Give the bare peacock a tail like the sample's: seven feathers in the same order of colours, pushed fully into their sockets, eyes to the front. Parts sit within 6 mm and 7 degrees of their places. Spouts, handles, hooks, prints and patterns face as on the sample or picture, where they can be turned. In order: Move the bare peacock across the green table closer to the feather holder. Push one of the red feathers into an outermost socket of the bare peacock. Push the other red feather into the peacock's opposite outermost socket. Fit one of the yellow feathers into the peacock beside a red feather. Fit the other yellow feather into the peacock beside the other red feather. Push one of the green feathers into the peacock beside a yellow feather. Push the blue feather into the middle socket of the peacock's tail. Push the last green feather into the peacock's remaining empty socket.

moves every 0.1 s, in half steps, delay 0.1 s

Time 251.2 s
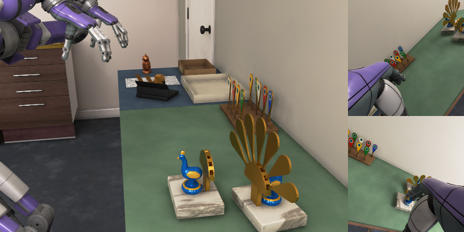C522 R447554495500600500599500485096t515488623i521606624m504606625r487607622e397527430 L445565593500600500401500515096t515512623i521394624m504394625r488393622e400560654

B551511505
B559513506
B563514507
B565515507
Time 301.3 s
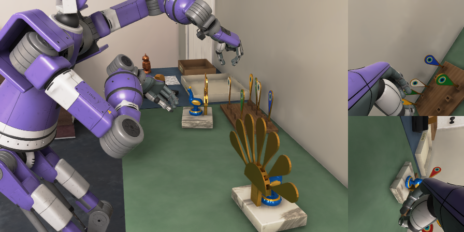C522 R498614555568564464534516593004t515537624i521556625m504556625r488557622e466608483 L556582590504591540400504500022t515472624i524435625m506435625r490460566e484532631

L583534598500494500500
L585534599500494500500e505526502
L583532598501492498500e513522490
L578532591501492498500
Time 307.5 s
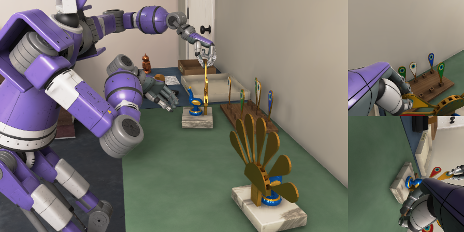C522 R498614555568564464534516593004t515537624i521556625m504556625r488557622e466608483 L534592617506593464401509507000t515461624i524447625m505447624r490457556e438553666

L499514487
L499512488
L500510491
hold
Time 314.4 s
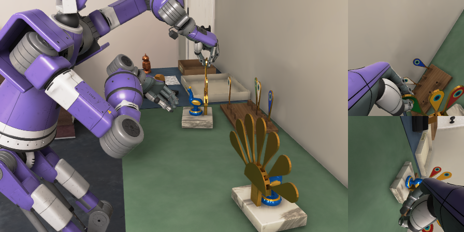C522 R498614555568564464534516593004t515537624i521556625m504556625r488557622e466608483 L531579573509593537400509502000t515462624i525449626m506446625r490458556e483525629

L500512504
L499512506
L500508504
hold
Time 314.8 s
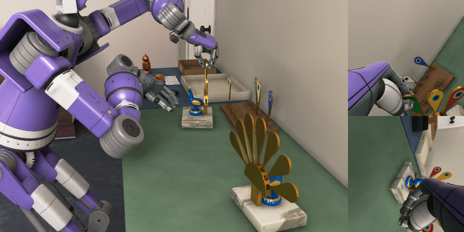C522 R498614555568564464534516593004t515537624i521556625m504556625r488557622e466608483 L531582574509593537400510501000t515462624i525449626m506446625r490458556e483526629

hold
L501506503t502486496i497508497m499506498r500499500
L500512504t503480492i496511495m499509496
L500520509500498500500t503479492
L500526511i497512495m499510495
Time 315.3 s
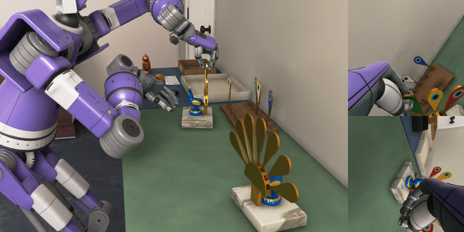C522 R498614555568564464534516593004t515537624i521556625m504556625r488557622e466608483 L531583575510593537401510501000t515462624i523449626m506447625r490457556e483527630

L500524511
L500520509
L501516507
L500512504
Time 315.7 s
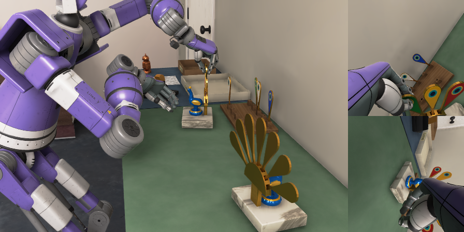C522 R498614555568564464534516593004t515537624i521556625m504556625r488557622e466608483 L532586576510593537401510500000t515462624i525449626m505447625r490457556e483529631

L499512506
hold
L500506504
L501502503
L501502503
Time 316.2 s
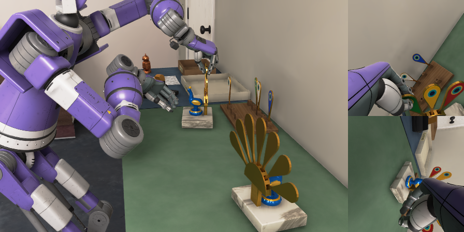C522 R498614555568564464534516593004t515537624i521556625m504556625r488557622e466608483 L532586576510593537401510500000t515462624i525449626m505447625r490457556e484529631

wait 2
L499504502t502489496i498506498m500505498
L499506502t500501500i500501500m500501500
L499504502i500499500m500499500
L500500500t500501500i500498500m500498500
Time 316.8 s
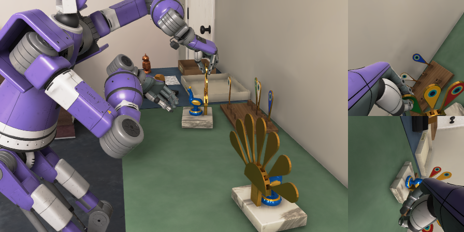C522 R498614555568564464534516593004t515537624i521556625m504556625r488557622e466608483 L532586576510593537401510500001t515464624i525449626m505447625r490457556e484529631

L498484495t500501500i500497500m500497500
L499466487t500502500i500497500m500497500e498478490
L502444477498500499500t500508500i500488499m500492500r500501504e496466485
L512438473494500499500t500508500m500491500r500501505
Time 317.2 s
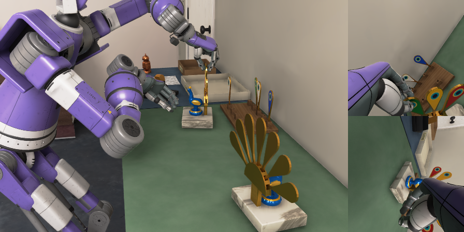C522 R498614555568564464534516593004t515537624i521556625m504556625r488557622e466608483 L532580574509593536401510500008t515466624i525444626m505442625r490457556e483525629

L547466477488498501500t500506500i499491500m501493500r500501505
L588504484481496503500t500502500i499496500m501496500r500501505
L611530490479496502500r500501505e524530480
L616538495480496500500r500501504
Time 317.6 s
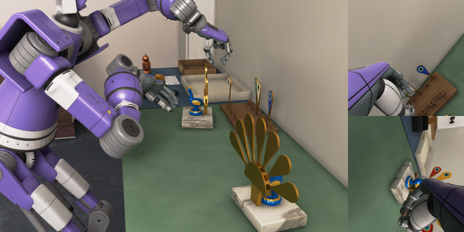C522 R498614555568564464534516593004t515537624i521556625m504556625r488557622e466608483 L546578569507596526400508496022t515472624i524435625m506435625r490459563e486527625

L616540495480496500500
L614540494480496500500
L618542496480496500500e532542453
L615542497481498498500e531540446
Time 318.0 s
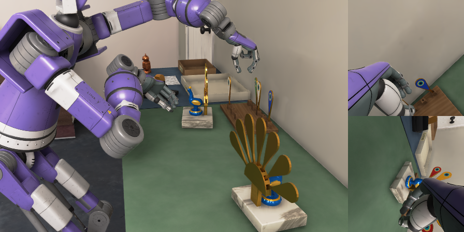C522 R498614555568564464534516593004t515537624i521556625m504556625r488557622e466608483 L569586568505599513400506492023t515472624i524435625m506435625r490459565e493535617

L607544495481498498500
L591546497482496496500
L555544498488496497500
L522540499493498497500
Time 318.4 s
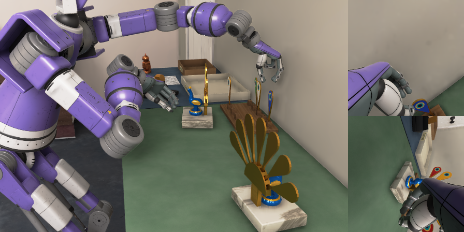C522 R498614555568564464534516593004t515537624i521556625m504556625r488557622e466608483 L587595567505600502401505489023t515472624i524435625m506434625r490459565e498544606

L504526500
hold
hold
hold
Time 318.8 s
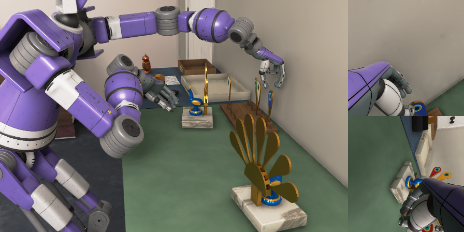C522 R498614555568564464534516593004t515537624i521556625m504556625r488557622e466608483 L588598567506600500401506489023t515472624i524435625m506434625r490459565e498546606

L500514500t500495500i500504500m500505500
L502526501499500502500
L502534501t500495500i500504500m500505500
L503532499t500495500i500505500m500505500
